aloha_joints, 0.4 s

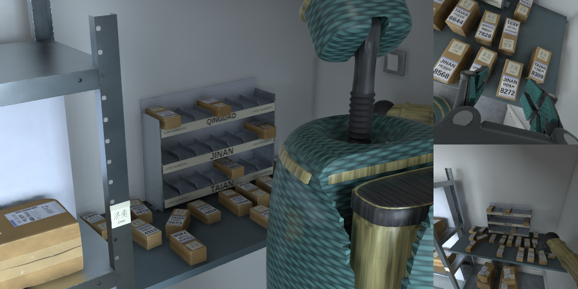R joints 99 81 74 106 -97 -56 13, 737 -545 130, 45 11 -89, 23 -97 0, 74. Torso joints 640. Base. Camera -758 665 910, 85 -40 -35, -43 -90 -1
[1.735, 1.420, 1.285, 1.846, -1.687, -0.971, 0.231, 0.66, 0.640, 0.000, 0.000, 0.000]

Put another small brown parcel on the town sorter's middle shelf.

[1.732, 1.497, 1.262, 1.869, -1.682, -0.952, 0.173, 0.66, 0.640, 0.000, 0.000, 0.000]
